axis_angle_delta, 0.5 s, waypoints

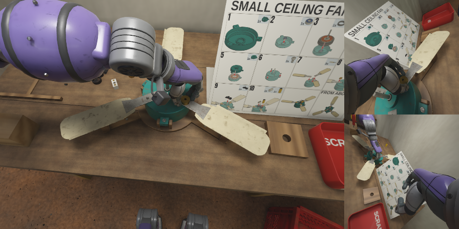R 364 -415 323, 0 -1 -100, 74 67 0, 16, tips 17 25 106, 17 69 108, 6 44 74, -10 40 66. L 417 -2 93, -1 1 -100, -61 80 1, 26, tips 18 -27 124, 24 -70 126, 5 -67 125, -10 -42 56. Base. Head 6 61. Camera 159 6 469, 48 5 -88, 10 -100 0

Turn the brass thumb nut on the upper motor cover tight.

right position: 0.0 0.0 0.0; gripper: 1.6; thumb: 0.0 0.0 0.0; index: 0.0 0.0 0.0; middle: 0.0 0.0 0.0; ring: 0.0 0.0 0.0
left position: 0.0 -0.2 0.1; rotation: -0.01 -0.01 1.00 48.5; gripper: 3.0; thumb: -0.3 0.3 0.0; index: 0.0 0.0 0.0; middle: 0.1 -0.2 0.1; ring: 0.0 0.2 0.8
base: 0.0 0.0 0.0
head: 0.1 -0.1
